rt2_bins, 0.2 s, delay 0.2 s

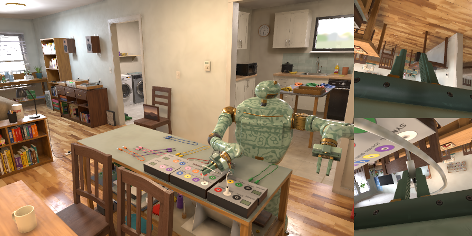R 769 -200 128, 66 -63 -41, 70 71 2, 13. L 688 336 207, 71 -12 -70, 17 99 1, 27. Base. Camera 1836 198 758, -85 -44 -28, -45 89 -3

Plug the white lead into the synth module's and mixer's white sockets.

0 128 128 123 128 128 128 255 128 128 128 128 128 128 193 128 128 128
